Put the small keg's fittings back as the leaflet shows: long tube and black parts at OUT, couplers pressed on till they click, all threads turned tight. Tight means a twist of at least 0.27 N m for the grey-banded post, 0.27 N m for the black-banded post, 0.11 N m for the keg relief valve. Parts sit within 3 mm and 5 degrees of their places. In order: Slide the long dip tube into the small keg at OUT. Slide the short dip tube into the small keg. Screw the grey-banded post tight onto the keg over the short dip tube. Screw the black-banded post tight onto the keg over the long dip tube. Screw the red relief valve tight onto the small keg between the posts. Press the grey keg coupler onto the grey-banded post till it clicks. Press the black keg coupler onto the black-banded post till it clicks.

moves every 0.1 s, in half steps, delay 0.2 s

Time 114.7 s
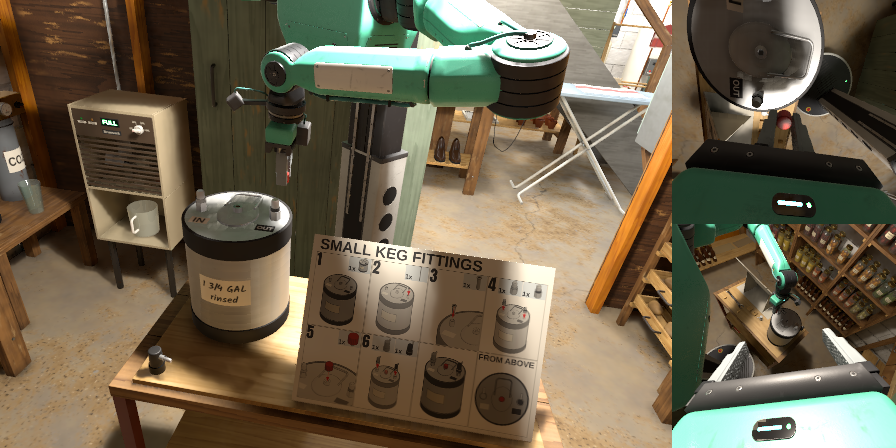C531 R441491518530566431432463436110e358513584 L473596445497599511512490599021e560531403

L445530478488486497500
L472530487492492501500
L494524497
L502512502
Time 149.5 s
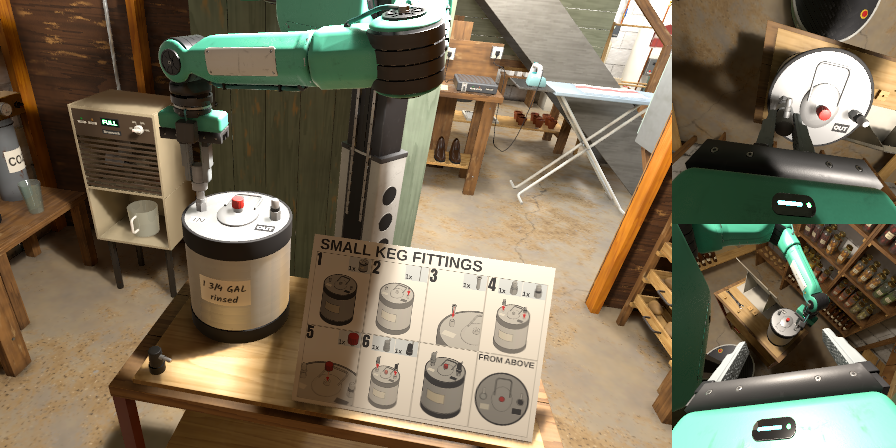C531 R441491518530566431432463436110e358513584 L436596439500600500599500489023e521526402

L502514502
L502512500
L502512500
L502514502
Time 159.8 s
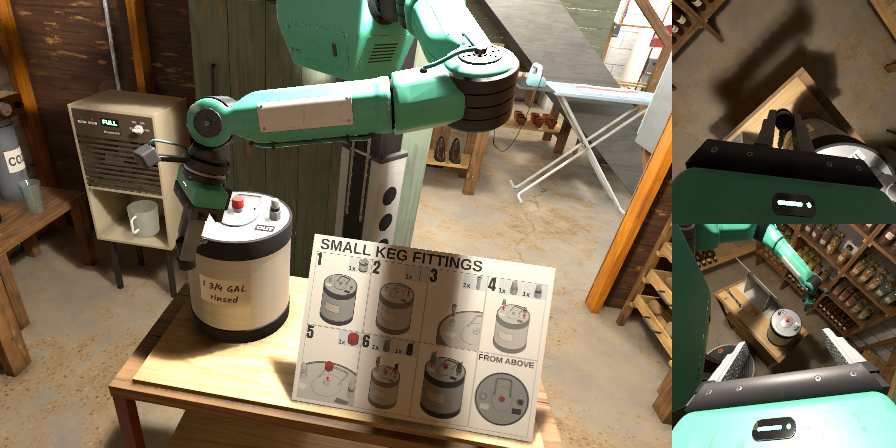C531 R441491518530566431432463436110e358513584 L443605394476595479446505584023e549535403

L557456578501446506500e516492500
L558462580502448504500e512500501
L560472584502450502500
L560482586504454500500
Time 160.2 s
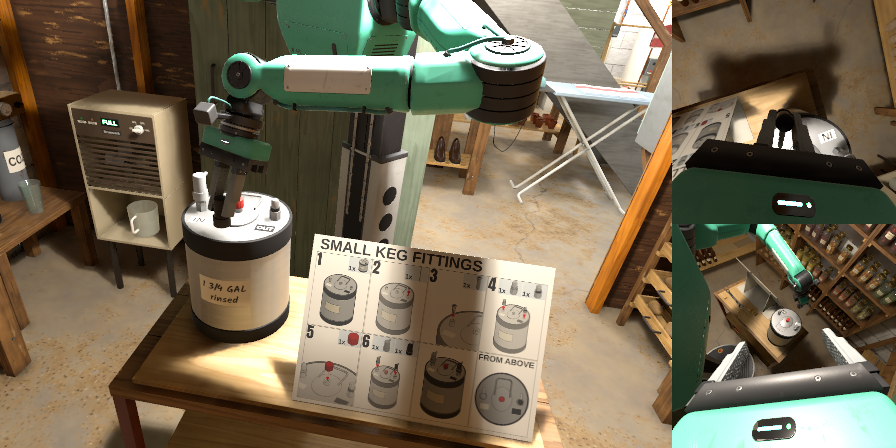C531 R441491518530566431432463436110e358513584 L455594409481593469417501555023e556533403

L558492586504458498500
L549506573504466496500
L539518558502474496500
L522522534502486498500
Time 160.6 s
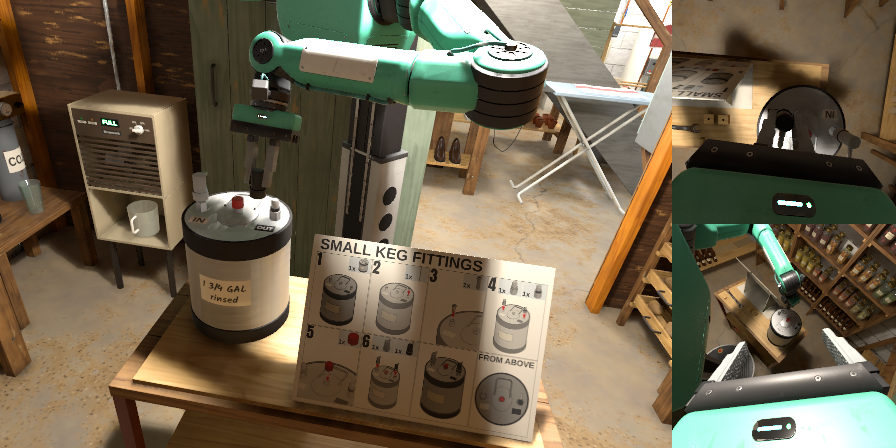C531 R441491518530566431432463436110e358513584 L468589426490593466403499523023e556535404

L508522513
L503514506
L502504504500500500500
hold
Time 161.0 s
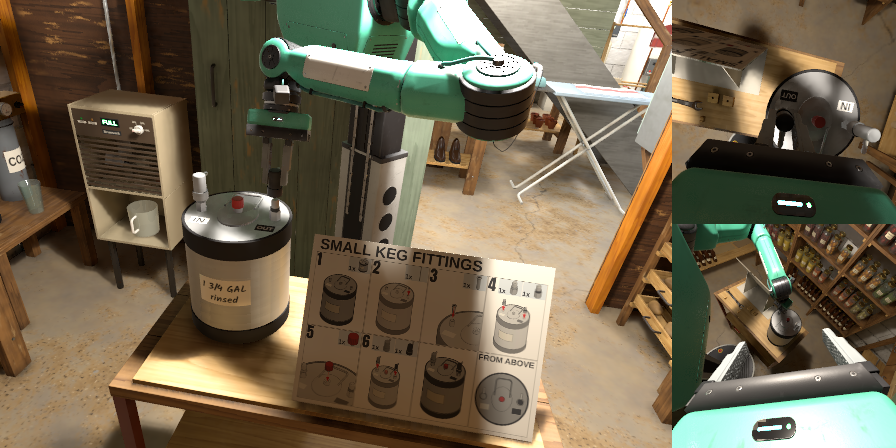C531 R441491518530566431432463436110e358513584 L473594434496594466401500511023e555539404

hold
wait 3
L500502502
L500504504500502500500
L500508504e496498498
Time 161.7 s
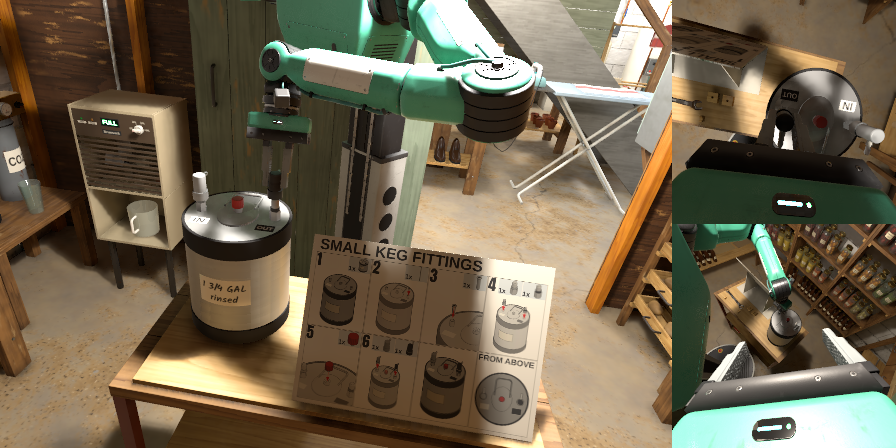C531 R441491518530566431432463436110e358513584 L473595434496594466401500511023e555540405

L500512502
L500514502
L502514504
L502514502
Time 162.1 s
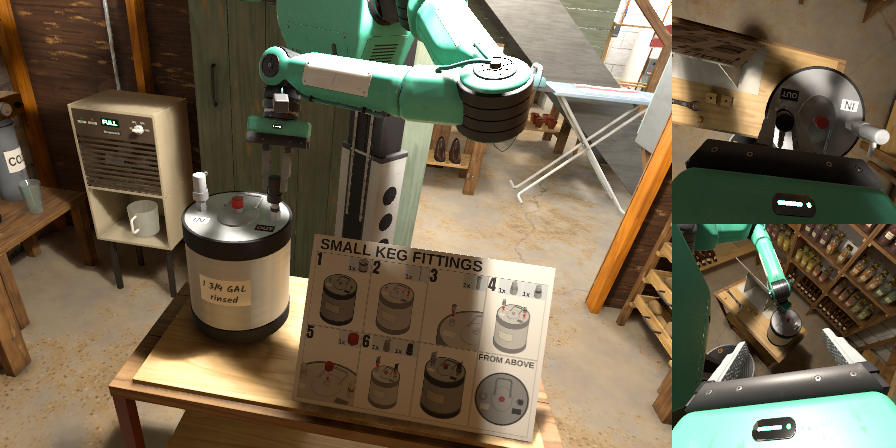C531 R441491518530566431432463436110e358513584 L473597434496594466401500512023e555540404

L502514502
L500514502
L500514502
L500518502
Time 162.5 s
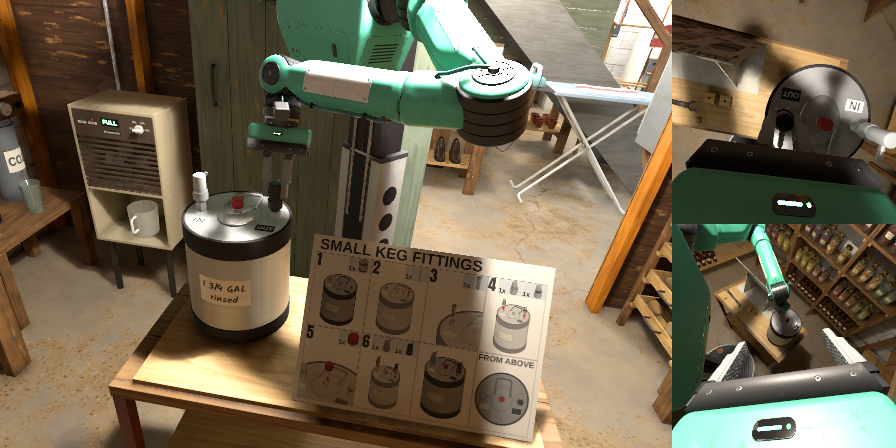C531 R441490518530566431432463436110e358513584 L473600434496594466401500512023e555541405

L500520502
L500522500
L500524500
hold
hold
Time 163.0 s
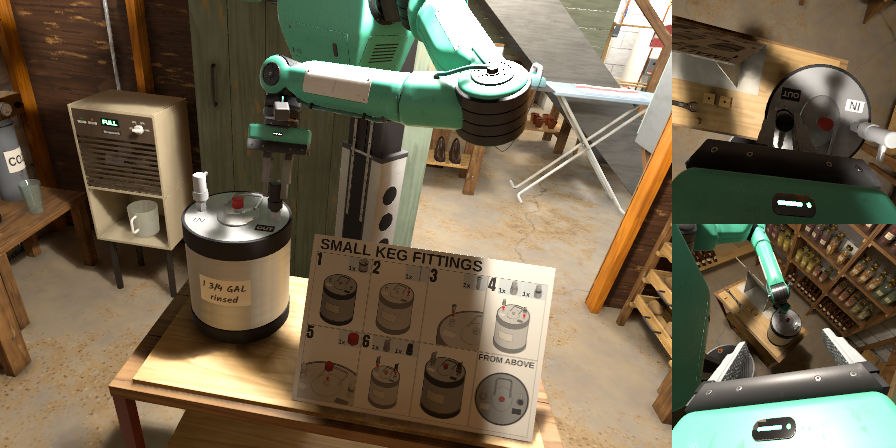C531 R441490518530565431432463436110e358514584 L473600434496593465401500512023e554541405

L500518502
L502510502
L500504502
L500498502
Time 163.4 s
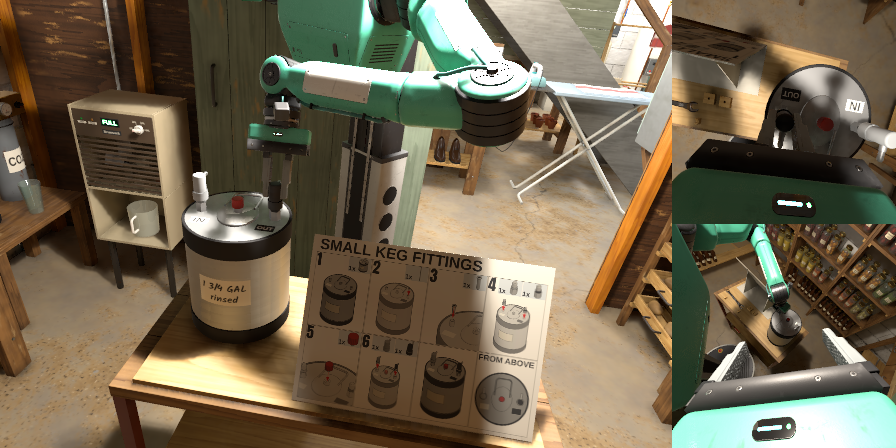C531 R441491518530566431432463436110e358514584 L473600434496593465401500512023e554542405

L500494502
L500492502
hold
hold
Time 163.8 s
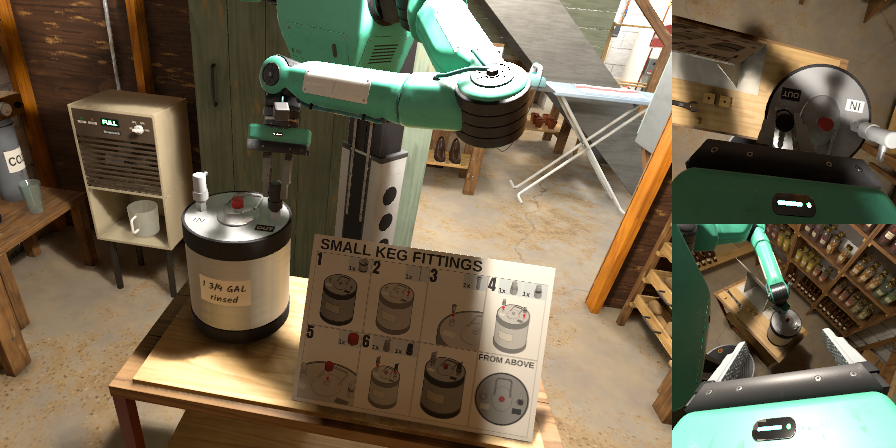C531 R441491518530566431432463436110e358514584 L473600434496594465401500512023e555542405

L502498502500500500500
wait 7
L502498502500500500523
hold
hold
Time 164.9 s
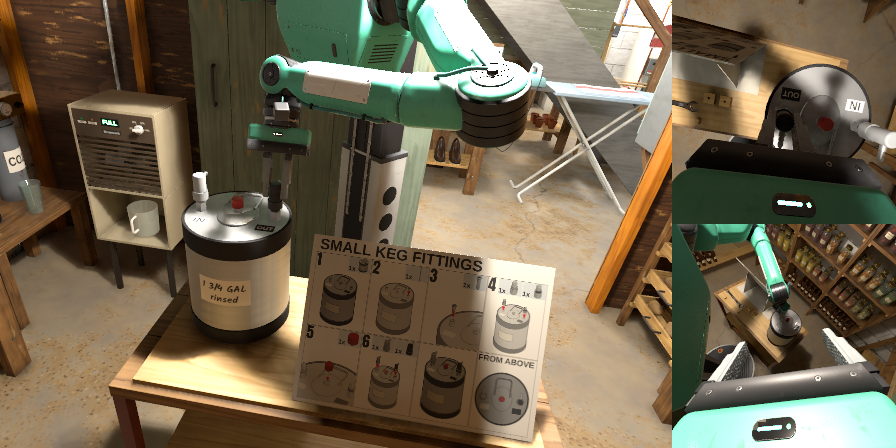C531 R441491518530566431432463436110e358513584 L473600434496594465401500512023e555542405

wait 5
L500500502
hold
L502500504502500500500
hold
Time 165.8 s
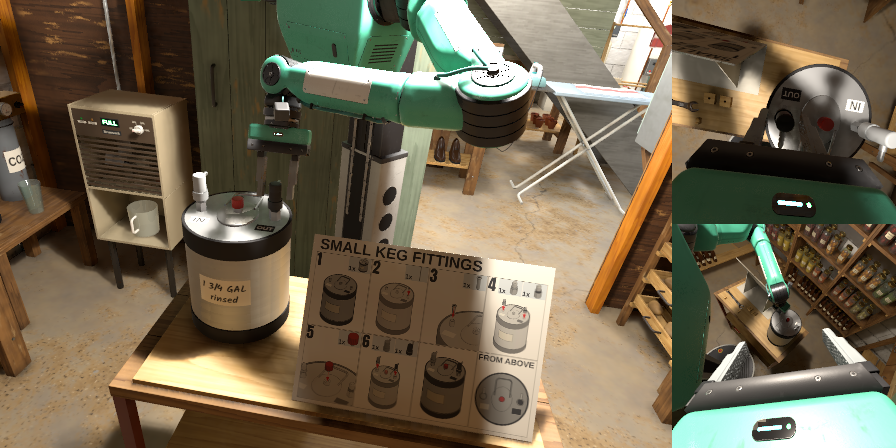C531 R441491518530566431432463436110e358513584 L473600434496594465401500512046e555542405

hold
L500496502
L500484504
L501468506500500500509
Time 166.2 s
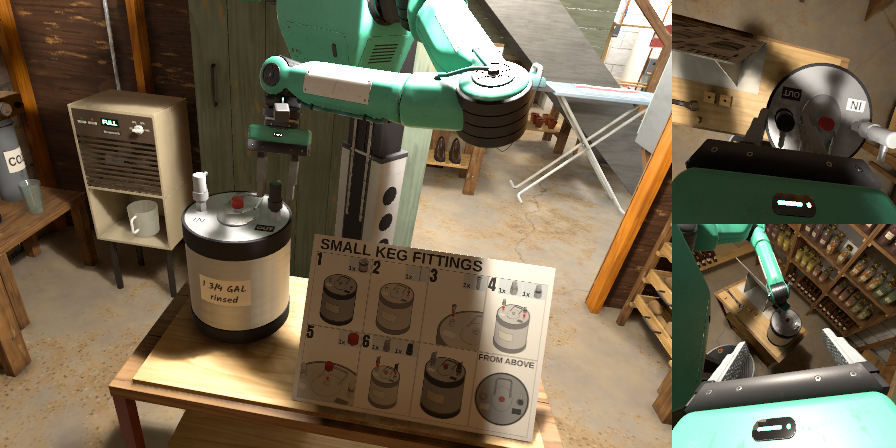C531 R441491518530566431432463436110e358513584 L473600434496594466401500512046e555542405

L501450508
L499436508500500498540
L496436500500500498540
L497448494502500498534
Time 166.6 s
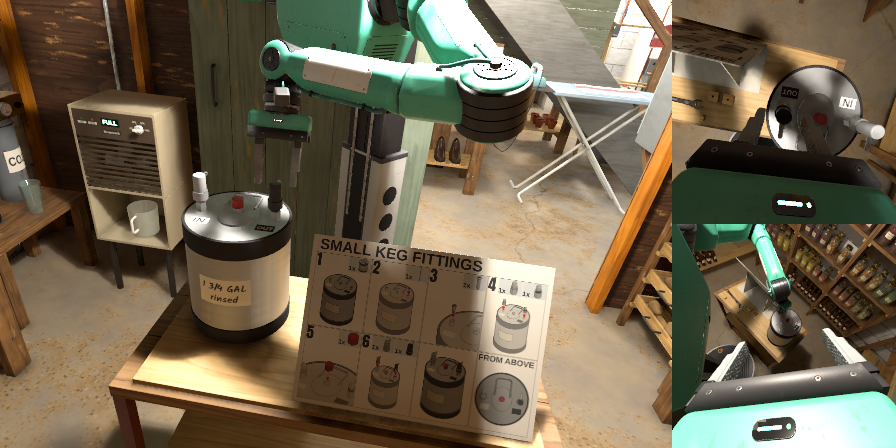C531 R441491518530566431432463436110e358513584 L473592435496594466401500512065e554540404

L501466494500500500500
L506480497498500502500
L506490501498500502500
hold
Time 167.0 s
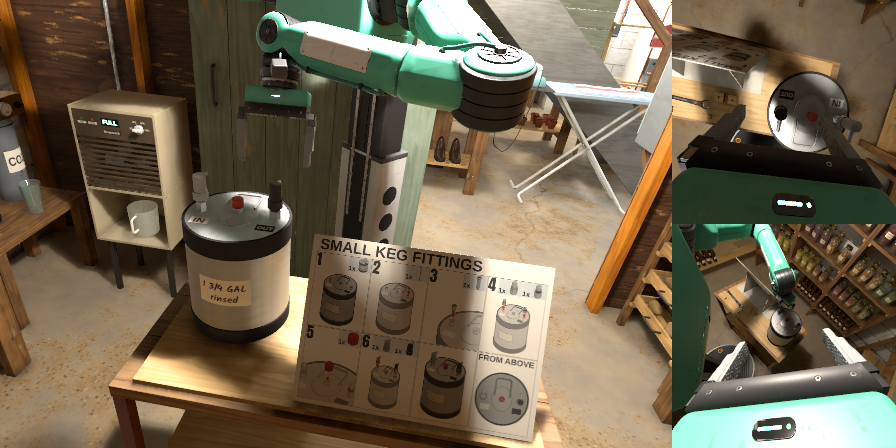C531 R441491518530566431432463436110e358513584 L472583434496594466401501512110e553536403

hold
hold
hold
hold
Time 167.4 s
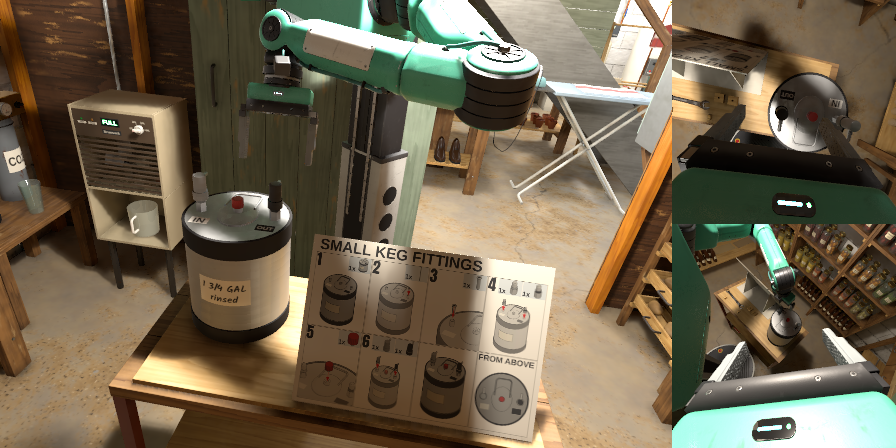C531 R441491518530566431432463436110e358513584 L473582434496594466401500512110e554535403

hold
hold
hold
hold
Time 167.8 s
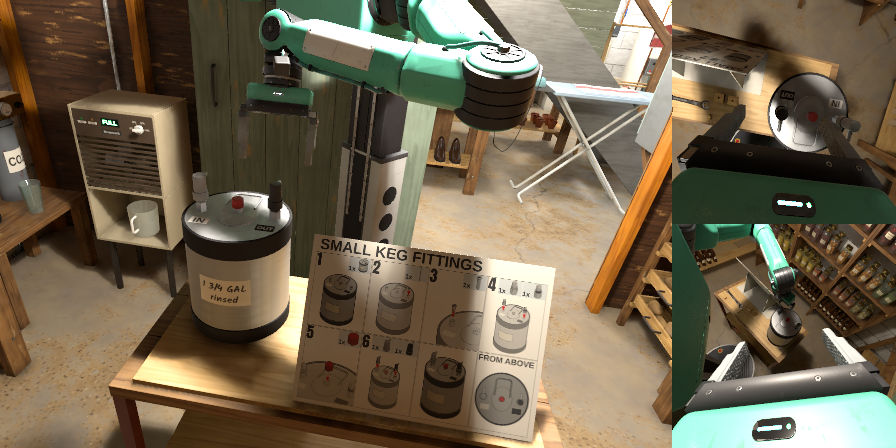C531 R441491518530566431432463436110e358513584 L473582434496594466401500512110e554535403

hold
hold
hold
hold
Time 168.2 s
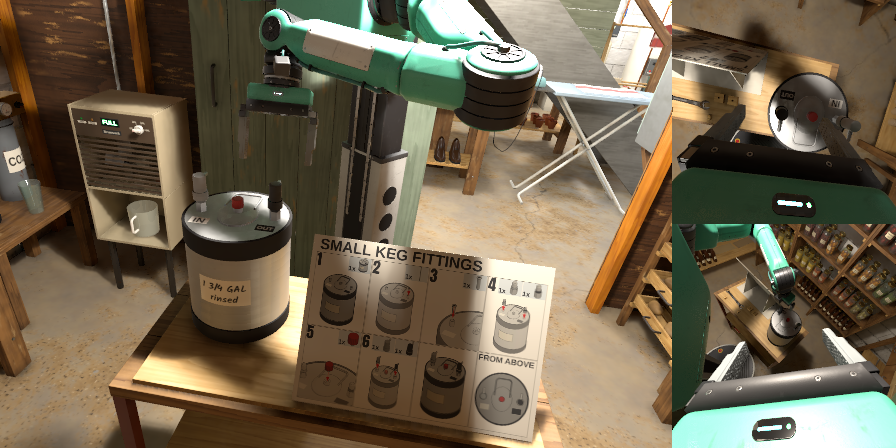C531 R441491518530566431432463436110e358513584 L473582434496594466401500512110e554535403

done
